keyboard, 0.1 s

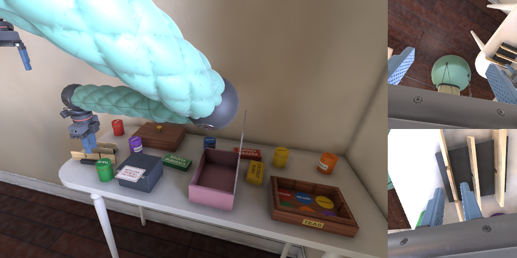R -394 434 639, 0 100 0, 12 0 99, 26. L -685 154 764, 0 100 0, 100 0 1, 110. Base. Camera 505, 1 47 88, 100 -1 0

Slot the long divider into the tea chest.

R> f8
